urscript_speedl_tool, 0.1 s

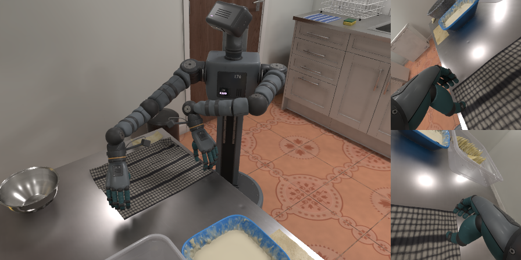R -243 788 772, 0 100 1, 17 0 -99, 49, tips 15 15 124, 21 79 125, 4 79 125, -12 79 121, -28 81 109. L 19 790 968, -1 100 0, -55 0 84, 49, tips 15 -15 124, 21 -79 125, 4 -79 125, -13 -79 122, -27 -81 109. Camera 832, 0 55 84, 100 1 0

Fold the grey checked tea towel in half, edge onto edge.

speedl(in_tool([-0.002, 0.005, 0.110, 0.00, 0.00, 0.00]), a=5) # right
rq_move(125) # right
set_thumb([0.000, 0.000, 0.000]) # right
set_index([0.000, 0.000, 0.000]) # right
set_middle([0.000, 0.000, 0.000]) # right
set_ring([0.000, 0.000, 0.000]) # right
set_little([0.000, 0.000, 0.000]) # right
speedl(in_tool([0.002, 0.008, 0.115, 0.00, 0.00, 0.00]), a=5) # left
rq_move(125) # left
set_thumb([0.000, 0.000, 0.000]) # left
set_index([0.000, 0.000, 0.000]) # left
set_middle([0.000, 0.000, 0.000]) # left
set_ring([0.000, 0.000, 0.000]) # left
set_little([0.000, 0.000, 0.000]) # left
